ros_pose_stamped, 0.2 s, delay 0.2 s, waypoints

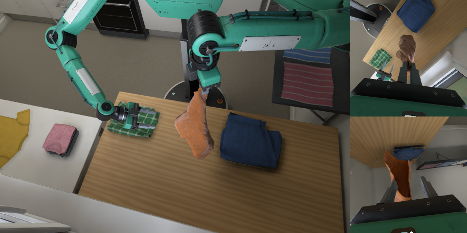R 531 -67 1084, -20 85 -48, -97 -23 0, 60. L 539 162 1421, 0 1 -100, 86 50 1, 8. Base. Camera 896 216 1984, -40 -19 -90, -24 97 -9
right_pose: {position: {x: 0.5305, y: -0.0674, z: 1.0837}, orientation: {x: -0.675, y: 0.533, z: 0.399, w: 0.318}}
right_gripper: {position: 0.0603}
left_pose: {position: {x: 0.5387, y: 0.1616, z: 1.4206}, orientation: {x: -0.498, y: -0.867, z: -0.007, w: 0.001}}
left_gripper: {position: 0.0081}
base: {forward: 0.0000, left: 0.0000, turn_left: 0.000}

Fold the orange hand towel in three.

right_pose: {position: {x: 0.5261, y: -0.0255, z: 1.0355}, orientation: {x: -0.678, y: 0.491, z: 0.442, w: 0.323}}
right_gripper: {position: 0.0611}
left_pose: {position: {x: 0.5387, y: 0.1609, z: 1.4216}, orientation: {x: -0.497, y: -0.868, z: -0.005, w: 0.004}}
left_gripper: {position: 0.0088}
base: {forward: -0.0003, left: 0.0001, turn_left: 0.000}
